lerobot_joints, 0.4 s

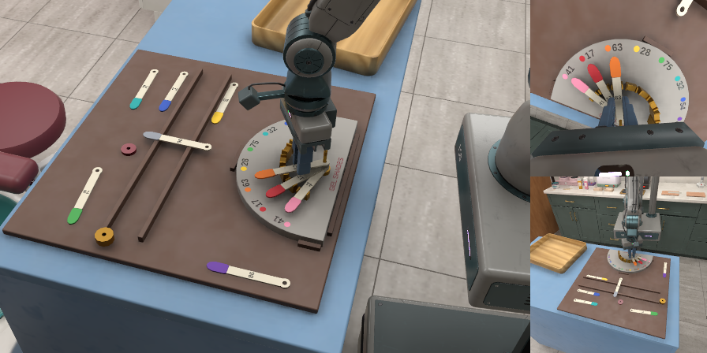R joints -7 22 -3 129 2 29 -21, 437 31 938, 0 0 -100, 40 -92 0, 13. Torso joints 564. Camera 401 770 1657, 9 -69 -71, -99 -14 2
{"j1.pos": -7.1, "j2.pos": 22.3, "j3.pos": -2.8, "j4.pos": 129.3, "j5.pos": 2.4, "j6.pos": 28.7, "j7.pos": -21.1, "grip.pos": 12, "t1.pos": 563.8}

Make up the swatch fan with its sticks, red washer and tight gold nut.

{"j1.pos": -7.0, "j2.pos": 22.8, "j3.pos": -2.7, "j4.pos": 129.3, "j5.pos": 2.5, "j6.pos": 28.2, "j7.pos": -21.2, "grip.pos": 0, "t1.pos": 563.8}
